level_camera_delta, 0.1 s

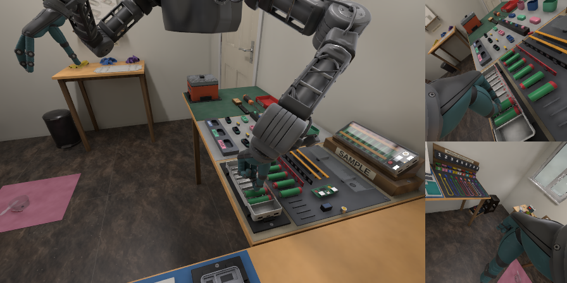R -456 119 611, 0 100 0, -69 0 -73, 96, tips 15 -12 123, 21 106 124, 4 106 125, -13 107 122. L 113 387 394, 4 98 -17, 27 -17 -95, 0, tips 16 -41 123, 17 -52 124, 7 -43 73, -10 -40 65. Base. Camera 431, 0 53 85, 100 0 0

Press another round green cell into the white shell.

L500504500501500500500t499503501i498495501m500500501r500500501 B500500500
